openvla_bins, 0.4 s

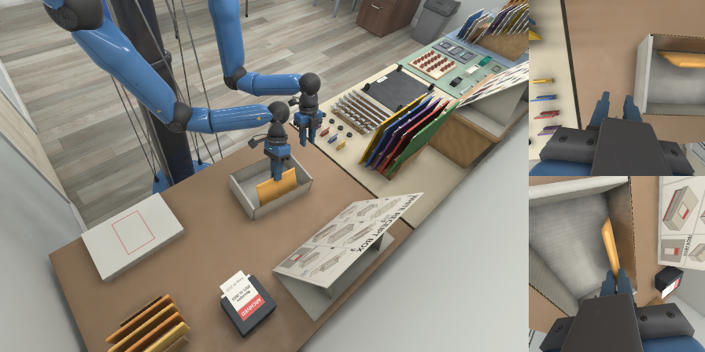R 42 0 986, -1 90 43, 52 37 -77, 8. L 165 -134 1076, 6 78 62, -90 31 -30, 28. Base. Camera 914, 7 -58 -81

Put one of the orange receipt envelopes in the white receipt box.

125 146 158 155 116 140 173 128 128 128 128 128 128 75 128 128 128
